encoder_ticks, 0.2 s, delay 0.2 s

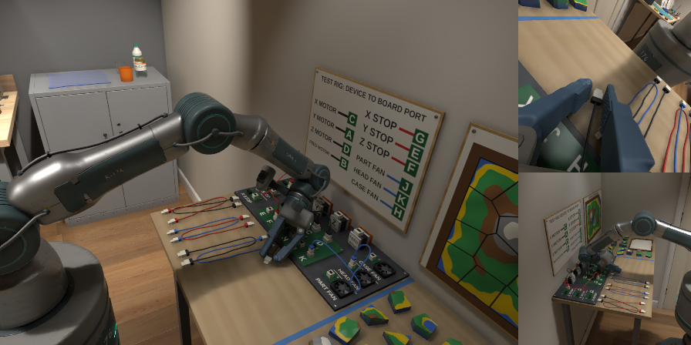R joints -26 66 64 -20 104 -30, 527 155 21, -55 -63 -55, -81 55 17, 22. Torso joints 159. Base. Camera 431 -500 628, 9 87 -49, 100 -8 5
1750,2794,2773,1825,3231,1707,22,159,0,0,2048

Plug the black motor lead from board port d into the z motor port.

1749,2796,2770,1825,3233,1707,0,159,0,0,2048
